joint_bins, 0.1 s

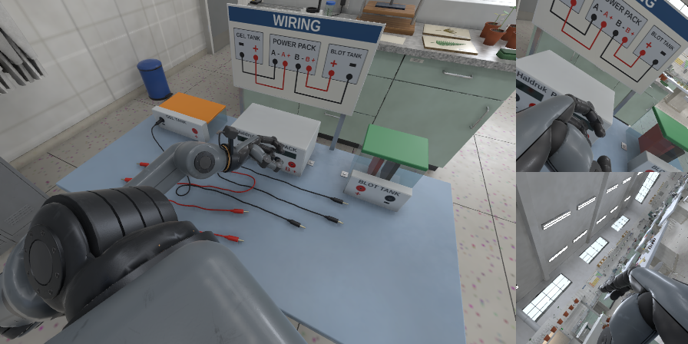R joints 108 82 -61 135 -145 74 -6, 509 -45 569, 71 69 12, 68 -72 12, 96, tips 17 -13 122, 29 106 123, 6 107 125, -18 107 121. L joints -44 31 30 134 -108 39 -124, 413 319 162, 60 -69 -39, -69 -70 18, 13, tips 18 -25 107, 26 -67 109, 6 -44 75, -13 -40 67. Torso joints 616. Base. Head 49 49. Camera 101 58 568, 44 50 -75, 75 -66 0

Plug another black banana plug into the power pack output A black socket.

128 129 128 129 128 128 128 255 128 128 128 128 128 128 128 128 128 128 128 128 133 136 125 127 118 136 132 36 128 128 128 128 128 128 128 128 128 128 128 128 128 128 128 128 128 128
